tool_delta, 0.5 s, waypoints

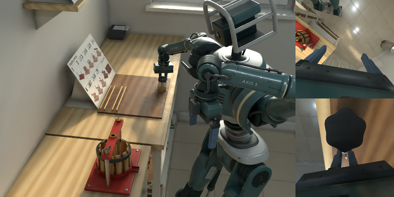R 102 1133 2040, -1 100 -1, -99 -1 -14, 19. L 168 678 923, 0 100 0, 36 0 -93, 110. Base. Camera 1158, 1 52 85, 100 -1 0

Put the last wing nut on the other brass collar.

R501500479500500500481 B500500500
